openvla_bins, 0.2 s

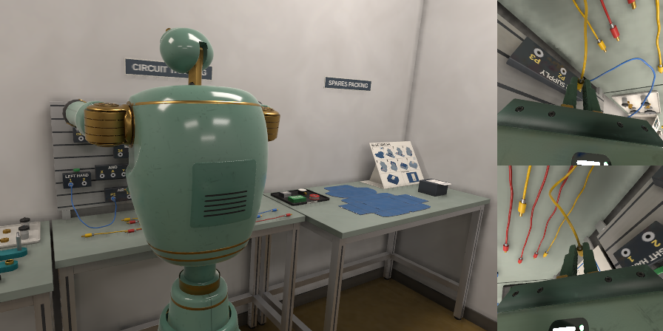R -244 75 1491, -12 75 64, -95 -28 15, 12. L -482 94 1393, -51 77 38, -35 22 -91, 12. Base. Camera 523, 5 -98 -20

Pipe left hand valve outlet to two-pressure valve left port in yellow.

95 123 108 131 100 131 0 113 120 117 125 154 133 1 128 128 128
